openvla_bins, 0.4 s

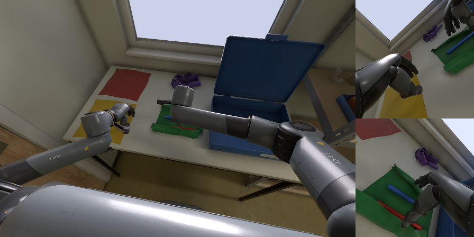R 13 -22 759, -2 69 72, 14 -72 68, 96, tips 17 -13 122, 29 106 123, 6 107 124, -18 107 121. L -225 3 703, 2 41 91, -17 90 -40, 34, tips 17 -22 123, 26 -72 125, 6 -72 125, -15 -72 121. Base. Head 10 56. Camera 1476, 0 -56 -83

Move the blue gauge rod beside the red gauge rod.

125 129 128 120 128 128 196 128 140 129 126 117 129 128 115 128 129 115 128 128 128 128 128 128 128 91 128 128 128 128 128 128 128 128 128 128 128 128 128 128 128 128 128
